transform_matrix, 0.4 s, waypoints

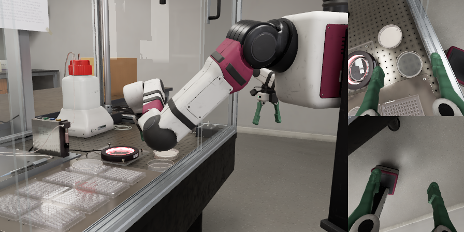R 562 -212 118, 0 0 -100, 0 -100 0, 100. L 473 303 108, 40 -47 -79, -76 -65 0, 100. Camera -552 635 391, 92 -35 -19, -35 -94 1
right matrix: 1.000 -0.001 0.000 0.562 -0.001 -1.000 0.001 -0.212 0.000 -0.001 -1.000 0.118; gripper: 0.100
left matrix: 0.511 -0.762 0.398 0.473 -0.602 -0.647 -0.467 0.303 0.614 -0.001 -0.789 0.108; gripper: 0.100

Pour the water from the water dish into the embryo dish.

right matrix: 1.000 -0.001 0.000 0.562 -0.001 -1.000 0.001 -0.212 0.000 -0.001 -1.000 0.081
left matrix: 0.511 -0.762 0.398 0.473 -0.602 -0.648 -0.467 0.303 0.613 -0.001 -0.790 0.072
